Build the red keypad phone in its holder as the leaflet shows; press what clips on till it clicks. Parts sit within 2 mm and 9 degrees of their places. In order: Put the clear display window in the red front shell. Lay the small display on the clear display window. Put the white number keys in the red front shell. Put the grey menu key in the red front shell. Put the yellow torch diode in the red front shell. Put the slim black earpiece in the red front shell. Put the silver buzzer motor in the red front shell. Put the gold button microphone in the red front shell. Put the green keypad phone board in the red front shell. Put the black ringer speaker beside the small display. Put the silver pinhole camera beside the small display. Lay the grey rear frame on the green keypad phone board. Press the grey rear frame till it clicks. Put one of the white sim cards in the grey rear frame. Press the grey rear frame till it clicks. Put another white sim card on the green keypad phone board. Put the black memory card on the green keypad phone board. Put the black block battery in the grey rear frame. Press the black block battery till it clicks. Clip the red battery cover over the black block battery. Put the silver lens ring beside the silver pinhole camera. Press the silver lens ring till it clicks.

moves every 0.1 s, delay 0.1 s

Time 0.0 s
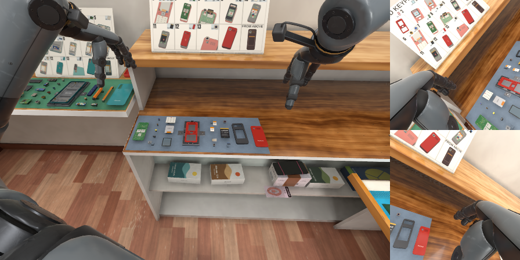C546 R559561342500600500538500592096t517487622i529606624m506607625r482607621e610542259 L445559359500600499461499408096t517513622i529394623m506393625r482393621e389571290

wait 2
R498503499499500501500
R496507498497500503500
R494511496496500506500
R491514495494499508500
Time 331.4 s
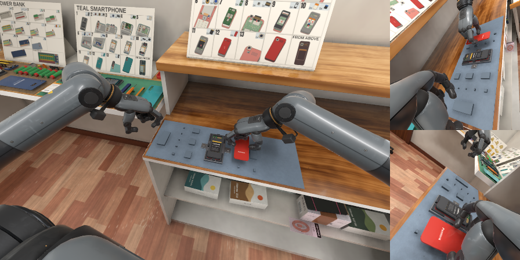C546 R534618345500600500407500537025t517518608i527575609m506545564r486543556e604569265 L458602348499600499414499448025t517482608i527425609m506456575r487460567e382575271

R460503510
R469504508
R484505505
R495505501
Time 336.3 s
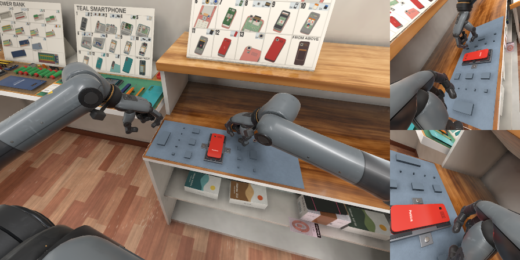C546 R539618354499600499464501593011t518526608i525563608m506544575r487541566e606571261 L458602348499600499414499448025t517482608i527425609m506456575r487460567e382575271

R529503505501532499500t500503500m500500501
R529504505501532499500t500505499i500498500m500500499r500499500
R528505505500531499500t501511496i499490495m500500497r500500497
R524505505500526499500t499500500i500500501m500500501r500501500
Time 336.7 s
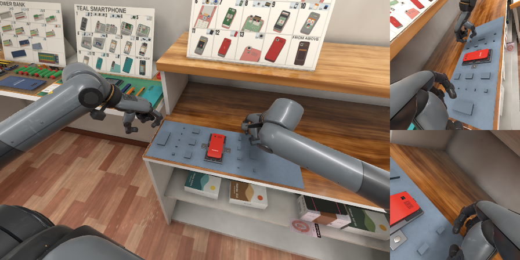C546 R552620356499600500511500599003t518532606i525558607m506544573r487540566e606575259 L458602348499600499414499448025t517482608i527425609m506456575r487460567e382575271

R518506504500520500500t499498501i500505502m500500502
R510507502500512500500
R503506500t500498501r500500501
R500504500
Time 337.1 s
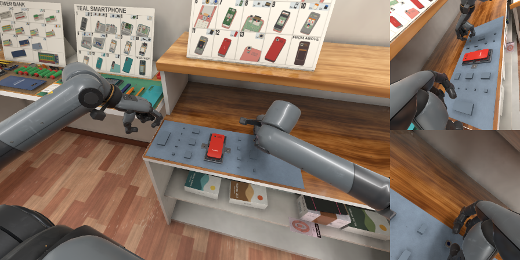C546 R557622357499600500530500595007t517530607i525563609m506544575r487540566e605577260 L458602348499600499414499448025t517482608i527425609m506456575r487460567e382575271

R500502500
hold
hold
hold
R500504500e501498500
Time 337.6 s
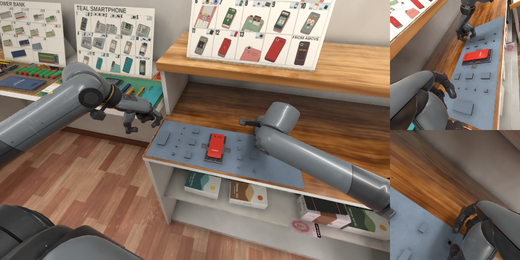C546 R557623357499600500530500595007t517529607i525563609m506544575r487540567e605577260 L458602348499600499414499448025t517482608i527425609m506456575r487460567e382575271

R500508500
R500508500
R500505500
R500502500
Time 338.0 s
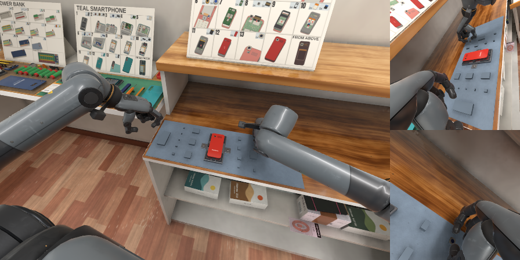C546 R557626357499600500530500595007t517529607i525563609m506544575r487540567e605577260 L458602348499600499414499448025t517482608i527425609m506456575r487460567e382575271

hold
Rt500503500i500497500
Rt500506500i500495500
Rt500505500
Ri500495500
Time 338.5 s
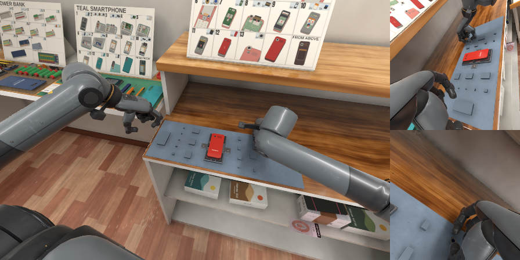C546 R557626357499600500530500595001t517534607i525559609m506544575r487540567e605577260 L458602348499600499414499448025t517482608i527425609m506456575r487460567e382575271

Ri500495500
Rt500502500i500495500
Rt500499499i500499499
Rt500500499m500500498r500500498
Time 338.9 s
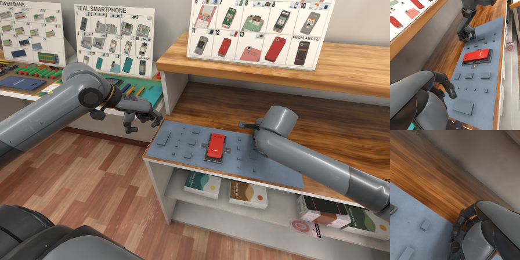C546 R557626357499600500530500595000t517534608i525556610m506544575r487540567e605577260 L458602348499600499414499448025t517482608i527425609m506456575r487460567e382575271

Rt501503499i500497499m500500497r500500497
hold
Rm500500497r500500498
hold
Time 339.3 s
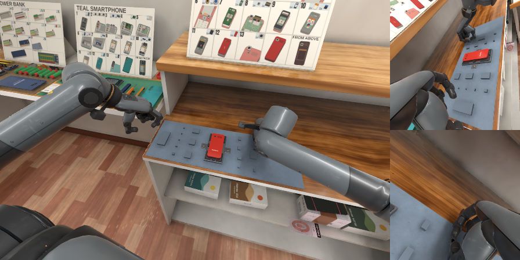C546 R557626357499600500530500595000t517534608i525556610m506544572r487540564e605577260 L458602348499600499414499448025t517482608i527425609m506456575r487460567e382575271

Rm500500498r500501499
hold
R500497500
R500492500
R500489500
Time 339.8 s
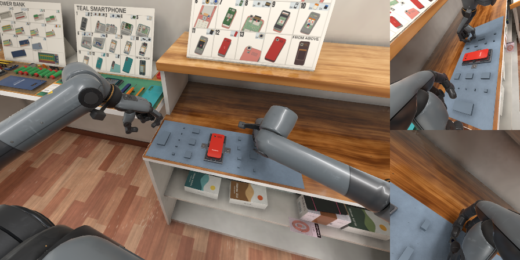C546 R557625357499600500530501595000t517534608i525556610m506544570r487541563e605577260 L458602348499600499414499448025t517482608i527425609m506456575r487460567e382575271

R498489500
R490489501
R479490501500501500500
R468492502500502500500
